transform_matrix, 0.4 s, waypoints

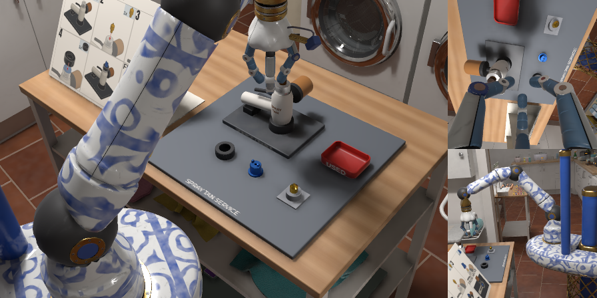R 494 277 1052, 0 0 -100, -100 -5 0, 30, tips 0 -24 146, 20 11 146, -20 12 147. Base. Camera 88 -527 1699, 25 69 -68, 92 -39 -5
matrix: 0.049 -0.999 0.001 0.494 -0.999 -0.049 -0.001 0.277 0.001 -0.001 -1.000 1.052; gripper: 0.030; thumb: 0.000 -0.024 0.146; index: 0.020 0.011 0.146; middle: -0.020 0.012 0.147
base: 0.000 0.000 0.000

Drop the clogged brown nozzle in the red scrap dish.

matrix: 0.060 -0.998 -0.003 0.544 -0.998 -0.060 -0.001 0.321 0.000 0.003 -1.000 1.046; thumb: 0.000 -0.024 0.147; middle: -0.021 0.012 0.146
